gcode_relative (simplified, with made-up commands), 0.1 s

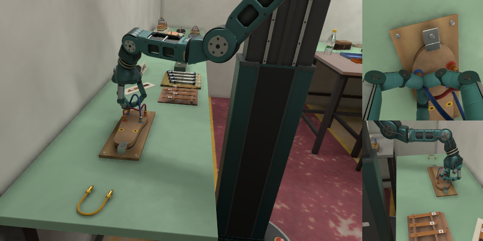R -76 -473 55, 9 9 -99, 66 74 12, 2, tips 0 -8 134, 8 5 136, -10 6 135. Base. Camera 757 -250 458, -89 -4 -46, -8 100 6

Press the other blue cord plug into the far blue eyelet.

G91 G1 X-0.3 Y-0.8 Z0.0 A0.0 B0.4 C-2.3 S0.0
